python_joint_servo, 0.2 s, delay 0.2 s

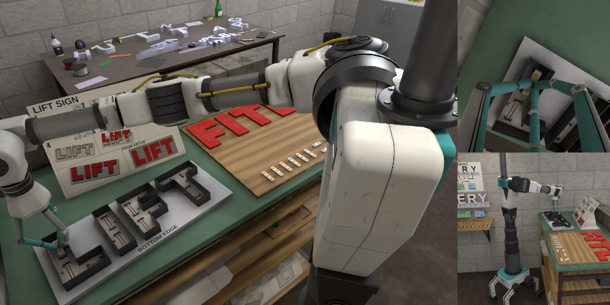R joints 75 6 -75 41 -111 89 -23, 667 7 902, -2 -4 -100, -55 -83 4, 4, tips 0 -11 199, 5 5 198, -5 5 198. Torso joints 434. Base. Camera 98 352 1549, 23 -76 -60, -96 -27 -3
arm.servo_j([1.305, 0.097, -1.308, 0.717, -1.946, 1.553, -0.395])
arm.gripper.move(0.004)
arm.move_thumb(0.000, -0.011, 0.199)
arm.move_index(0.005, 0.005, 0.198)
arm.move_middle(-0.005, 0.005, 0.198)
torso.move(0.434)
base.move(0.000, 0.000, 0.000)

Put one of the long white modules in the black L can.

arm.servo_j([1.300, 0.097, -1.310, 0.724, -1.947, 1.550, -0.388])
arm.gripper.move(0.000)
arm.move_thumb(0.000, -0.003, 0.196)
arm.move_index(0.000, 0.000, 0.196)
arm.move_middle(0.000, 0.000, 0.196)
